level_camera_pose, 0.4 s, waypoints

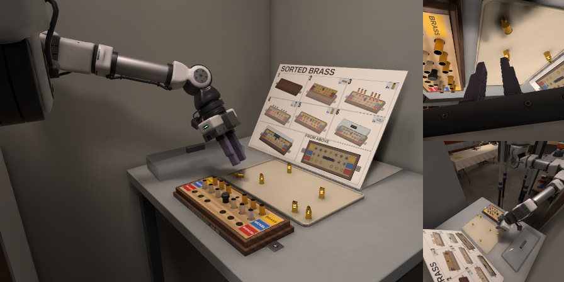R 48 300 751, 41 87 -27, 55 0 83, 22. Base. Camera 374, -2 32 95, 100 6 0
R512575438541587473555500583022 B500500500

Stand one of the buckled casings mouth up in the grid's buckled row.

R512582447554582479536500593022
